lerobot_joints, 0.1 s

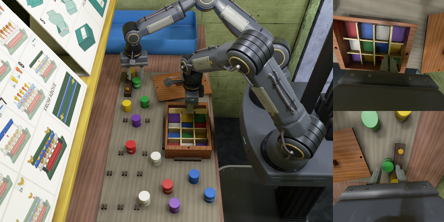R joints 15 55 22 62 -42 69 -83, 615 -263 81, 0 0 -100, 99 14 0, 41. L joints -35 45 5 101 -26 50 59, 385 -48 106, 0 0 -100, 1 -100 0, 3. Torso joints 509. Base. Camera 453 840 1050, 2 -68 -73, -100 -2 0
{"right_j1.pos": 15.1, "right_j2.pos": 55.5, "right_j3.pos": 22.3, "right_j4.pos": 62.2, "right_j5.pos": -41.8, "right_j6.pos": 69.3, "right_j7.pos": -83.1, "right_grip.pos": 37, "left_j1.pos": -34.6, "left_j2.pos": 45.0, "left_j3.pos": 5.4, "left_j4.pos": 101.3, "left_j5.pos": -25.9, "left_j6.pos": 49.8, "left_j7.pos": 58.9, "left_grip.pos": 3, "t1.pos": 509.4, "forward.pos": 0.0, "left.pos": 0.0, "turn_left.pos": 0.0}

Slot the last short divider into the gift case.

{"right_j1.pos": 15.3, "right_j2.pos": 55.7, "right_j3.pos": 22.2, "right_j4.pos": 62.6, "right_j5.pos": -41.9, "right_j6.pos": 68.7, "right_j7.pos": -82.9, "right_grip.pos": 37, "left_j1.pos": -34.5, "left_j2.pos": 45.2, "left_j3.pos": 5.4, "left_j4.pos": 101.2, "left_j5.pos": -26.0, "left_j6.pos": 49.8, "left_j7.pos": 58.8, "left_grip.pos": 0, "t1.pos": 509.4, "forward.pos": 0.0, "left.pos": -0.1, "turn_left.pos": 0.0}
